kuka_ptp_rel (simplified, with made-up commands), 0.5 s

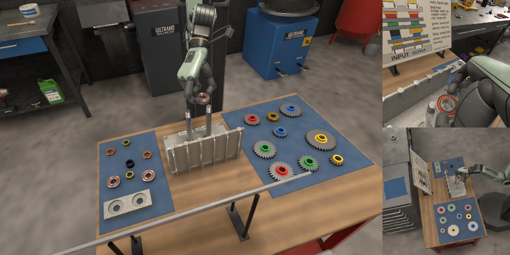R joints -19 -5 135 -16 -92 50, 503 120 213, 16 30 -94, 87 -50 -1, 24, tips 23 26 129, 22 85 131, 8 54 76, -14 51 68. Torso joints 708. Base. Camera 1082 241 666, -68 -20 -70, -23 97 -6

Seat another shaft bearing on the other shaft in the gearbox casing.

PTP_REL {A1 -2.71, A2 1.39, A3 -4.39, A4 -1.65, A5 2.29, A6 2.89}
GRIP(9.4)
